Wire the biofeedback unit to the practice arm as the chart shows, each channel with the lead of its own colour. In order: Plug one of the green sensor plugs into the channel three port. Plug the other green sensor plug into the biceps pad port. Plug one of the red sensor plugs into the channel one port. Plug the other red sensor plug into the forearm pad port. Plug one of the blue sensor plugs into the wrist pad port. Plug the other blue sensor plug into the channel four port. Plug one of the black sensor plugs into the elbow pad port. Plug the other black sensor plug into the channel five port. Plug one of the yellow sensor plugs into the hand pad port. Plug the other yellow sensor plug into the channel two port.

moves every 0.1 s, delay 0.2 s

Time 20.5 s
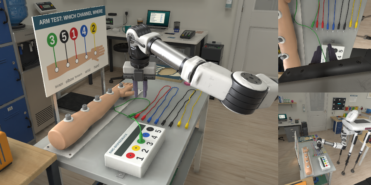C525 R498596454502600509598499482022e561560391

R495506520489515504500
R495507520489516505500
R495507520489515506500
R496508520490515506500
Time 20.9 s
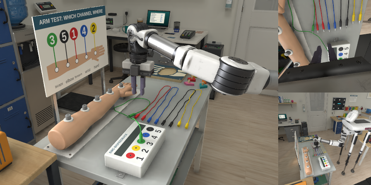C525 R496598462497600492592500461022e557555402

R496509520490515506500
R497510519490515507500
R497510518491515508500
R497509516492514508500
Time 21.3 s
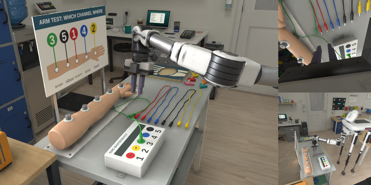C525 R494602471485597479582500442022e555554411

R498509514493511506500
R498509514496508505500
R499509511498505503500
R500505507499503501500
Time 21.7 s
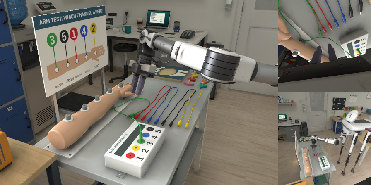C525 R493606477472592472570500429022e555553415

R500502502
hold
hold
R497513499500499500496
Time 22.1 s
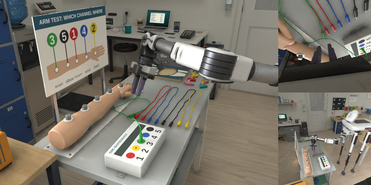C525 R492607479469591472567500426022e554554416

R495526497
R494535496500499500500
R494534496
R495531496
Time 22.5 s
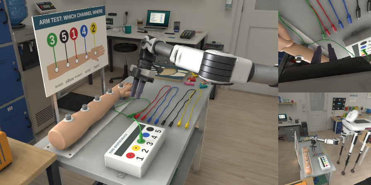C525 R491614479469591471568500427022e553558416

R496526497
R497520497
R497514498
R498508500
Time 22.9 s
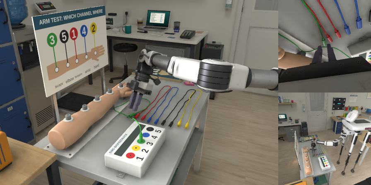C525 R489626477469591471568500427018e553564416

R498504502
R498504503
R499506501
R500505500
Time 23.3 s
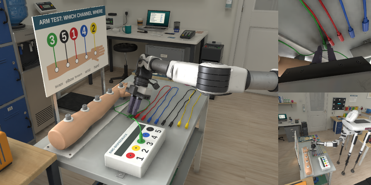C525 R488630477469591471568500427018e552565417

R500502500
hold
hold
R500500500500499500482
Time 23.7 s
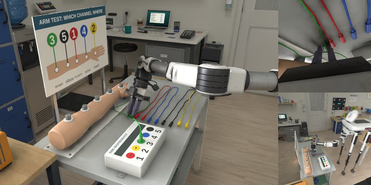C525 R488631477469591471568500427018e552566417

hold
R500500500500500500500
hold
hold
hold
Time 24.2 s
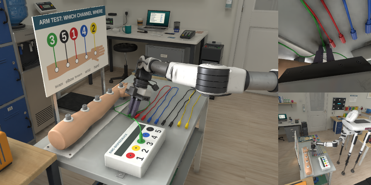C525 R488631477469591471568500427011e552566417

R500494500
R499483499500499500500
R499475497502496498500
R499474496505491495500
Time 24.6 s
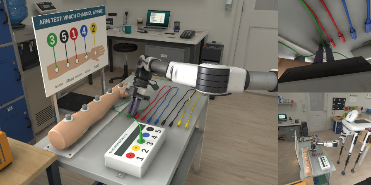C525 R488628477469591471569500427011e552564417

R498475496507488493500
R498474496509486492500
R498473495510485493500
R498473493510484493500
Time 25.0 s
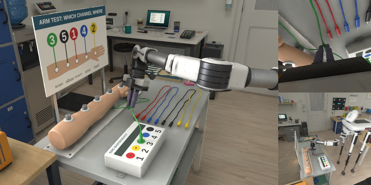C525 R487617476482595476579500439011e553561417

R497473491510484493500
R496474490511484494500
R495475489511485495500
R495475488511485496500
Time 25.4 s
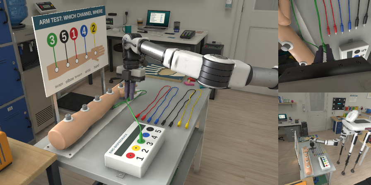C525 R486606472495599489591500458011e553559416

R495476487512485496500
R493478484512484497500
R492481482512484497500
R491483480512484498500
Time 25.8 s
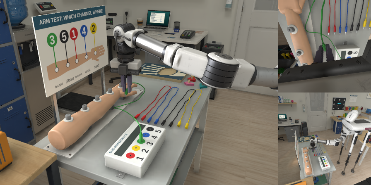C525 R484596467501600505598500479011e555557411

R491486479512485499500
R490489477512485500500
R489492476513485500500
R489495475513484501500e509513471
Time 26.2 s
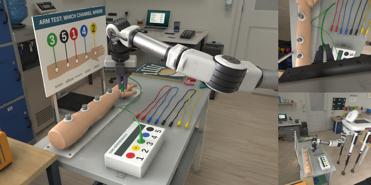C525 R480590458499597523600500501011e557557402

R489498474512484502500
R488500475512485502500
R487500475512485503500
R486500476512484504500
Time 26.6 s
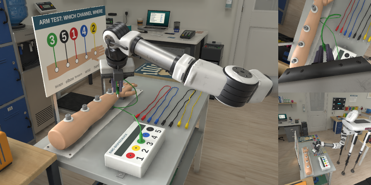C525 R476589448491592539597500523011e561563391

R485500476512484504500
R484500477512485505500
R482501479511485506500
R480501481510484506500
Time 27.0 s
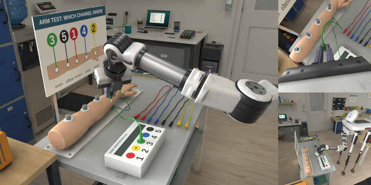C525 R469589438475583550590500544011e566569381

R478500483510484507500
R476500485510484507500
R474500489510484508500
R473500494509484509500
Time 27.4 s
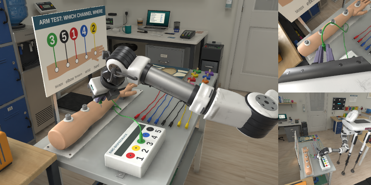C525 R461589430456572554578500563011e570575375

R472500497509485509500
R471501500508485509500
R471502502507484510500
R472503503506484510500
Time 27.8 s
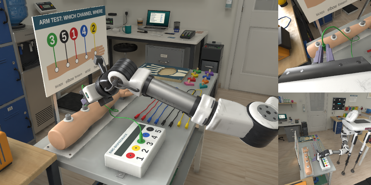C525 R449589429437558551562499578011e570580375

R475504503506486510500
R479506503505488509500
R483508502503491507500
R487511501
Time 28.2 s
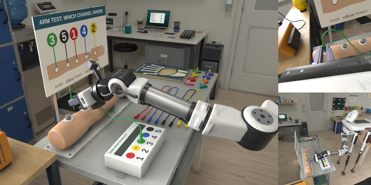C525 R439591430420545541545500589011e569583376

R491510500501498501500
R496506501
hold
hold
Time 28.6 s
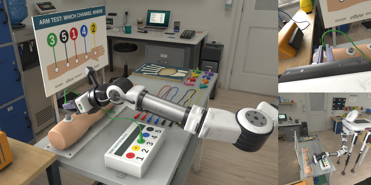C525 R434594430417541538541500591011e568586379

hold
R500502501500500501500
R500503502500500502500
R500503501
R500503500
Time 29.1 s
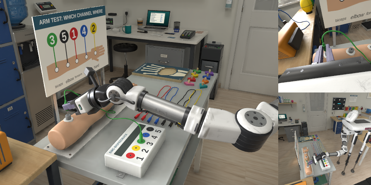C525 R435595431417540538541500591011e568586379

R500504500
R500507500
R500509500
R500513500
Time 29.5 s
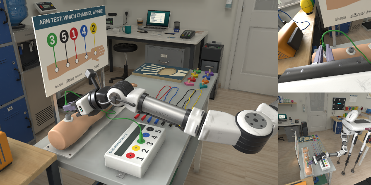C525 R435596431416540538541500591011e568587379

R500519500
R500523500
R500523500
hold
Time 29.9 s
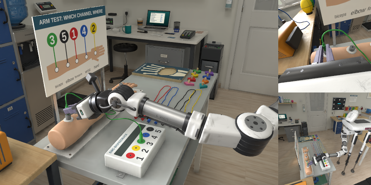C525 R435599431415537538541501591011e569590379

R500512500
R500505500
R500501500
R500499500
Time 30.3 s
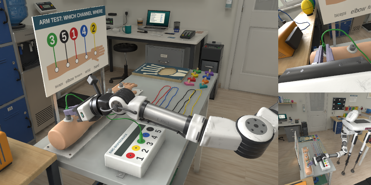C525 R435600431415537538541501591011e569590378

hold
hold
R500499500501500500511
hold
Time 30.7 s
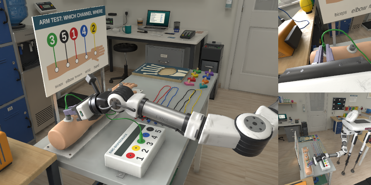C525 R434600431416539538541500591011e569589379

R500499500500500500500
hold
hold
hold
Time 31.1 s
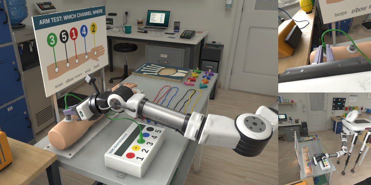C525 R434599431416539538541500591022e569589379

R506497498
R517491495500501499500
R524487493498504496500
R523486496496509492500
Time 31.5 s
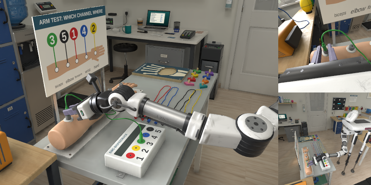C525 R437598430417540538542500591022e571589376

R521486501494513490500
R520486505493515489500
R520487509493515489500
R519489513492515489500
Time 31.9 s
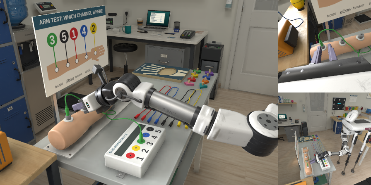C525 R447593430429553547555501583022e572582373

R519493515491515489500
R519495516490515490500
R518497517490515490500
R518498517490515491500
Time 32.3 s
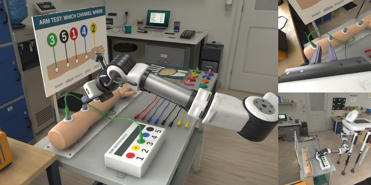C525 R455589435449569552572500570022e568574378

R518499517489515491500
R517500517488515492500
R517500518488515493500
R517501518488515493500
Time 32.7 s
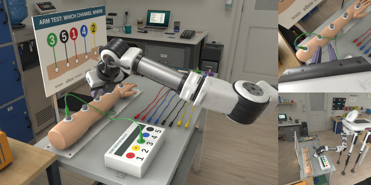C525 R462588443469582549585500553022e563566387

R517501518487514494500
R516501519487514495500
R516502518487515496500
R517503518487515496500
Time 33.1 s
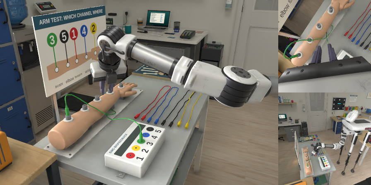C525 R469589450486592538594500534022e559560397

R517504518486515497500
R517505518486515497500
R516506517486515498500
R516506516486514499500
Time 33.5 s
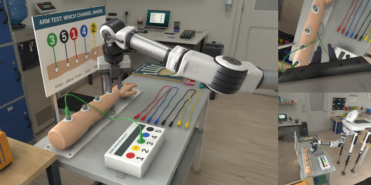C525 R476590458497598521599500513022e556557406

R516507516487514500500
R516509516487515500500
R516510516486515501500
R516511516486515502500
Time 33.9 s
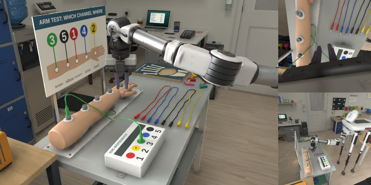C525 R482593464500600502600500493022e555554412

R516512515487514503500
R515513514487514503500
R515513513487515504500
R514514513487515505500
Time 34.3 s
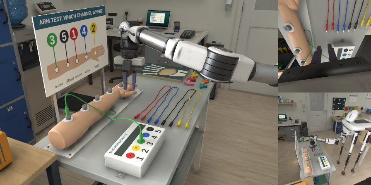C525 R489598470495598483596500472022e554553416

R513514512488514505500
R512514511490512505500
R511513509492510504500
R510512507494507503500
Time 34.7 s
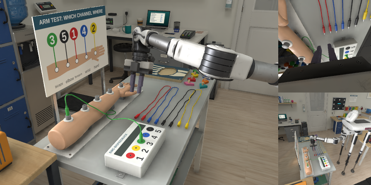C525 R494604476483593468589500454022e554552419

R507509505497504502500
R503505503
hold
hold
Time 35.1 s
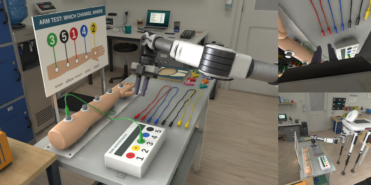C525 R497608478477591464585501447022e554552419

hold
R499510498500499500500
R497521496
R496530495500498500500
R496531496500498500500
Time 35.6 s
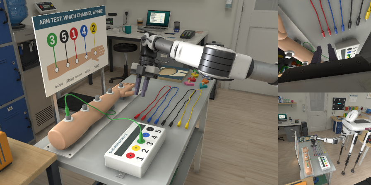C525 R497610477478591464585500448022e554555419

R497531496500498500500
R498528496500499500500
R498524496
R498519497
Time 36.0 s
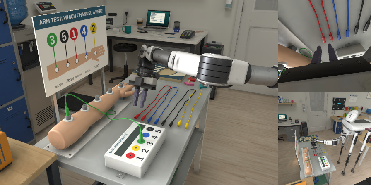C525 R495623476479591464587500450022e553561419

R499515498
R499511499
R500505499
R500502500
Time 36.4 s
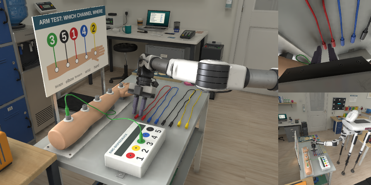C525 R494630474479591463587500450022e552564419

R500500500
hold
R500500500500500500478
hold
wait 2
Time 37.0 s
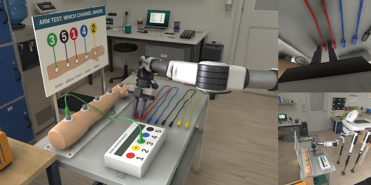C525 R494631474479591463587500450022e552564418

hold
hold
R500498500
R500488499
R500477497502498499500
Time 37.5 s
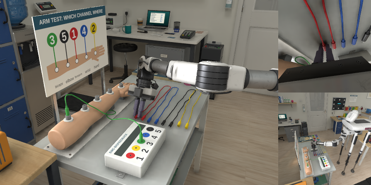C525 R494631474479591463587500450011e552564418

R500470495505494497500e502492492
R499469494509489495500
R499468493511486495500
R499466491512485495500
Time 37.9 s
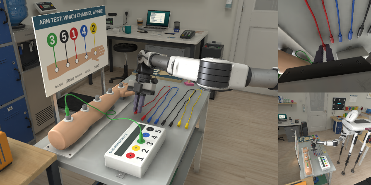C525 R494622473483593467589500455011e553561415

R500466490513485495500
R500467488513485496500
R499468486514485497500
R499468484514486498500
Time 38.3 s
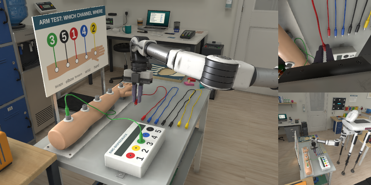C525 R494608469495598482597500475011e555557409

R499470481514486498500
R499472479514485499500
R498475476514485500500
R498477473514485500500
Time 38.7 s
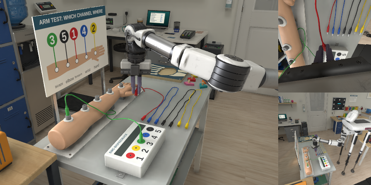C525 R494595462500600502600500496011e559555398

R499480471513485501500
R498484469513485502500
R498488467514486503500
R498491466514486503500
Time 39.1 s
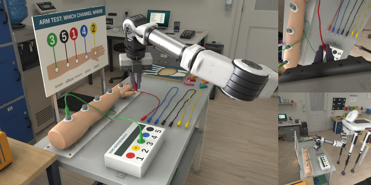C525 R494586451496598521598500517011e566556384

R498494466513485504500
R498497466513485505500
R497499465513485506500
R497501464513485506500
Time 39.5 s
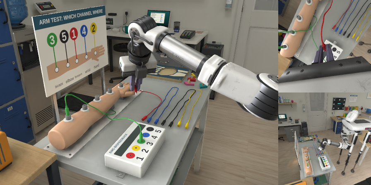C525 R493583437485592537593500538011e576562369

R498504465512486507500
R498507465511486507500
R498509466511485508500
R497511467511485509500
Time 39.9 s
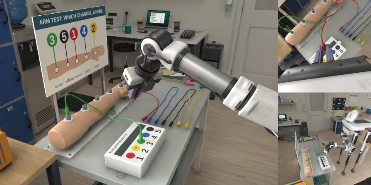C525 R492584422468582548583500556011e589572357

R497515469511485510500
R498519470510485510500
R498523473509485510500
R498526476508485510500e531543496
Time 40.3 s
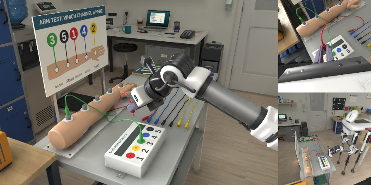C525 R491589409447568551569500572011e603586349

R498529481508486511500e531545500
R498530485507486511500e529544504
R499527490506487510500
R499524493505489508500
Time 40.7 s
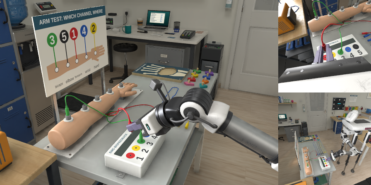C525 R490601399428553545553500585011e616604349

R500521496503494505500
R500519498501497502500
R500511499
R500504500
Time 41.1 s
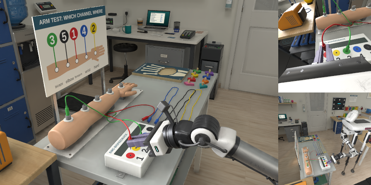C525 R490610397418542538542499591011e622615352

hold
R500500500
hold
R500501500500500502500
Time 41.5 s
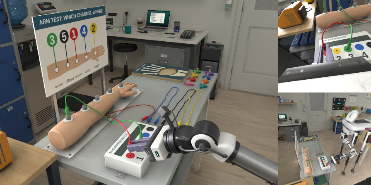C525 R490612397417542537541500591011e622616353

R500503500501500503500
R500506500
R499508500
R500510500
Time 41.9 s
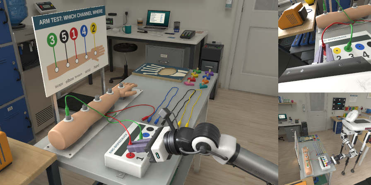C525 R490613397416540538541500591011e623618354

R500512500
R500515500
R500516500
R500515500
